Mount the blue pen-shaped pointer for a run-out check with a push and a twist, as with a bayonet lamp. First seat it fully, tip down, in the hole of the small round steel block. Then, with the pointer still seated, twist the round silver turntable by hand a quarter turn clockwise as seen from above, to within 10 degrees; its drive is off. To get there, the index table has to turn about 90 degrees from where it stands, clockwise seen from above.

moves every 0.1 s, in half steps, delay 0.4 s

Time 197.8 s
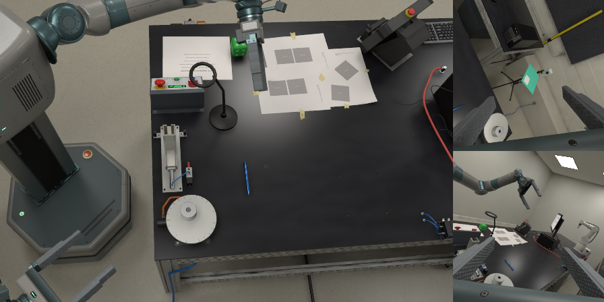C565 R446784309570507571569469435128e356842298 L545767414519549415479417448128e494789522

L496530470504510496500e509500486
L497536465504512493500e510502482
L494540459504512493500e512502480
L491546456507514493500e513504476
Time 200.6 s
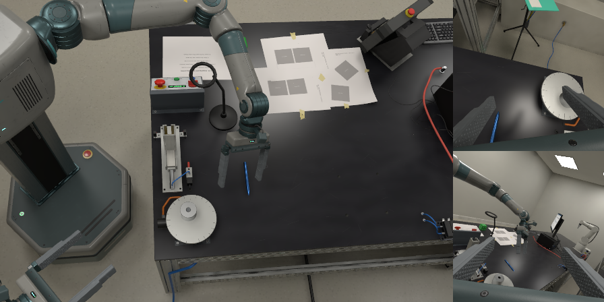C565 R446784309570507571569469435128e356842298 L539851381492581442410469469128e508778495

L520546547515516483500e508478479
L520540547513514485500e506478483
L522534546513512488500e505484485
Re503496500 L519528543512512489500e505484485
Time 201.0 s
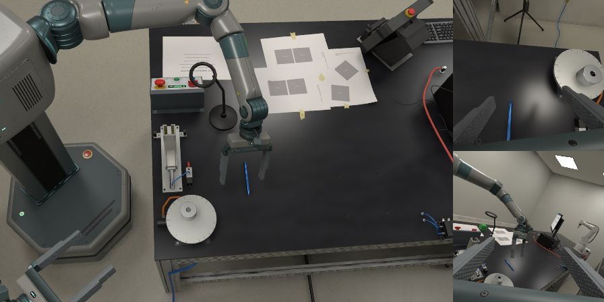C565 R446784309570507571569469435128e356842298 L542863388495587451404482478128e509774493

L516524540512510489500e505486482
L513518534510510490500e503488486
L514514529509508492500e502492490
L509510524506506494500e502492490
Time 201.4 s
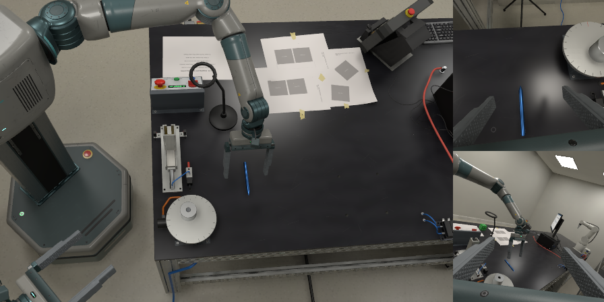C565 R446784309570507571569469435128e356842298 L546871396499591458401492486128e509770491

L505506517504504496500
L501502510
hold
L499498501
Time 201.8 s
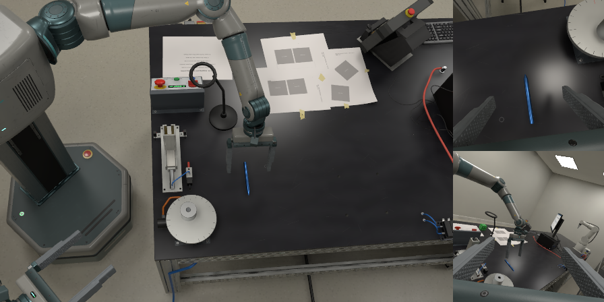C565 R446784309570507571569469435128e356842298 L549875402502593463400498491128e509768490

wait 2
L497500500500500500480
L496510498
L496520498500498500460e503522492
Re503498500 L494534497500498500468e503536492
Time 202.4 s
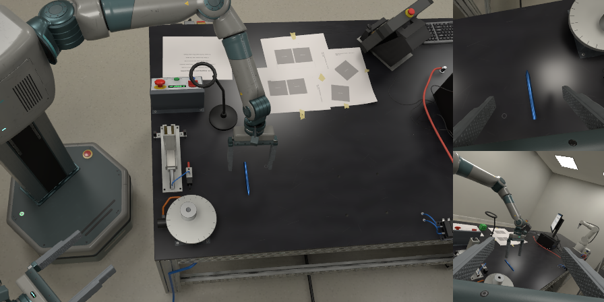C565 R446784309570507571569469435128e356842298 L550875404502593464400500493128e509767489

L496542496499498499460e503546489
L496550496499498499500e503542483
L497550494499498499493e502538482
L497550494500498500500e503538475
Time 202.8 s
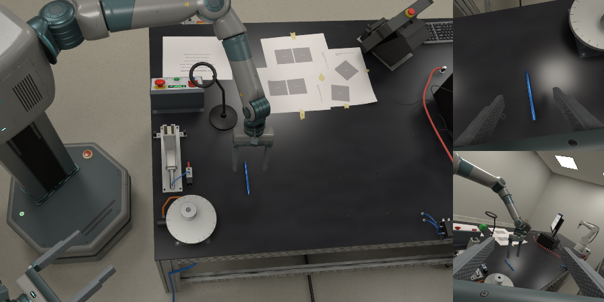C565 R446784309570507571569469435128e356842298 L549877404502593464400499493086e510768489

L497548494
L497542494
L499532496
L496518498
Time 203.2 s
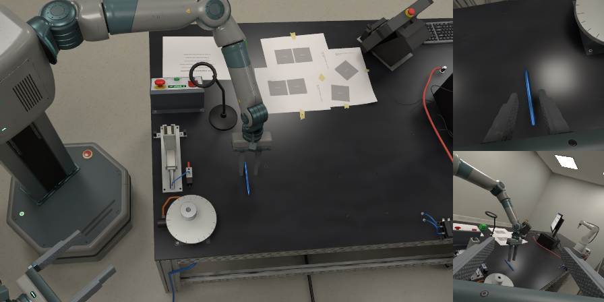C565 R446784309570507571569469435128e356842298 L549886403503593464400500491040e510775487

hold
hold
L499498501501500499460
hold
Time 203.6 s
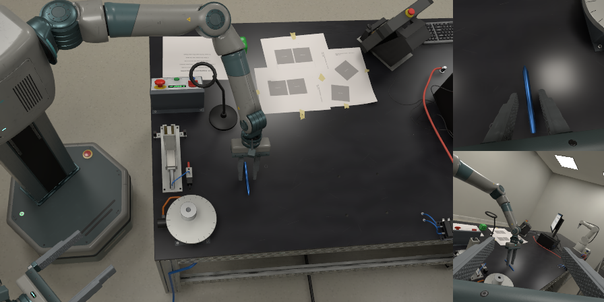C565 R446784309570507571569469435128e356842298 L549894402502593464400499491040e510780484

hold
L497496500
hold
hold
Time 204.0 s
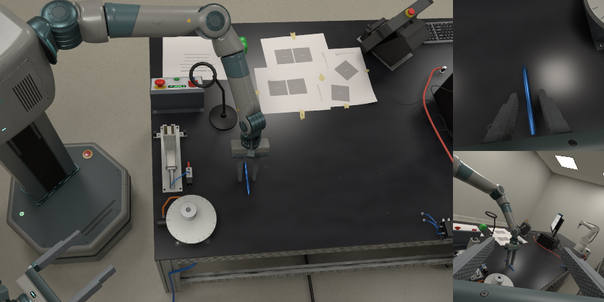C565 R446784309570507571569469435128e356842298 L549895402503593464400499491031e510781483

hold
hold
hold
L499496501
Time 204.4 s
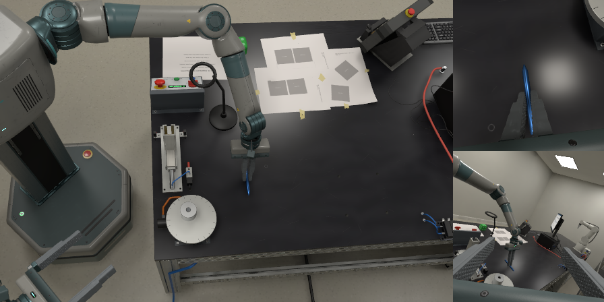C565 R446784309570507571569469435128e356842298 L549895402503594465400500491010e510780483

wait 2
R501504501499500501500 L499484501
R504510502497498503500 L497468500500498500500
R507516502496498504500 L492448497501492507500
R510518502494498506500 L485436495507484516500
R515528505491498508500 L479440492509478524500
R521536505488496511500 L473448490514474529500
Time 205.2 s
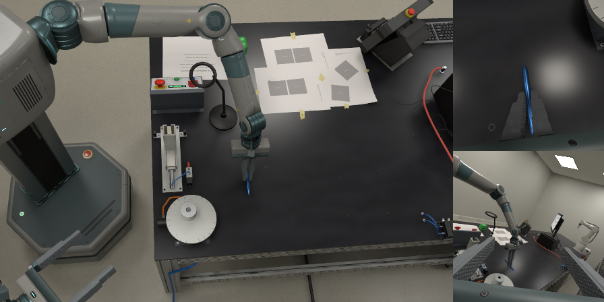C565 R446784309570507571569469435128e356842298 L549895402503594465400500491010e510780483

R527544505486494514500 L472456488513472531500
R528546503486494514500 L472458488515470533500
R530548505485494517500 L472458488515470533500
R528548506485496517500 L471458487516472531500
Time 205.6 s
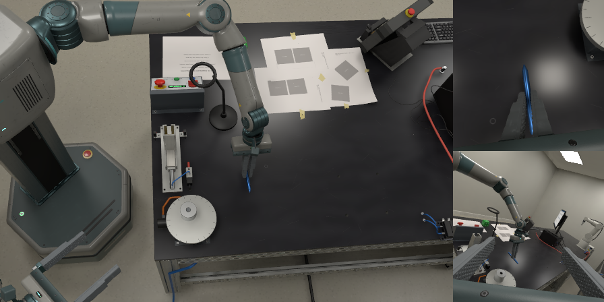C565 R449788310569512572571469437128e357841297 L548885401499595467402493483010e510775484

R528550506484494515500 L469458485515472530500
R530550505484494515500 L466460482513472531500
R530550505484494515500e531480498 L466462482513470531500
R531550506484496515500 L465464481515470533500
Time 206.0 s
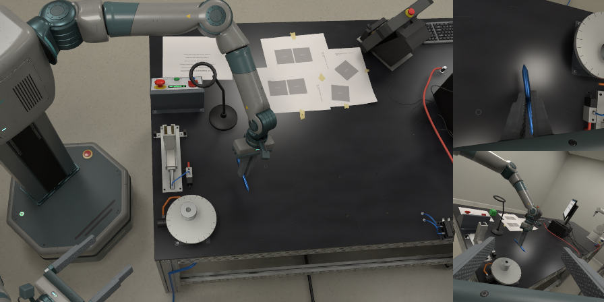C565 R454796310564524573576471442128e359838295 L543878399485595474410476464010e511772479

R531552506484496515500 L464464479515470533500
R530552505484494515500e520486500 L461464476513470531500e502500453
R528552503483494517500e533476496 L461466476513470531500
R528554503483494517500e527470491 L460466475515472530500
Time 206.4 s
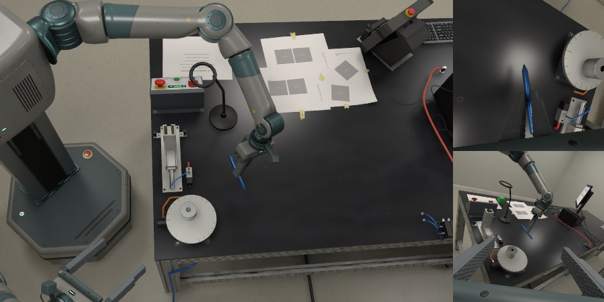C565 R460805311558537572581473448128e363835294 L538871396471593479424464446010e512770473

R528554503484494515500e522464485 L457468475515472533500
R528558503484494515500e521468488 L457468472513470531500
R527558502484496515500 L457470472513470531500
R527558502484496515500 L457470472513470531500
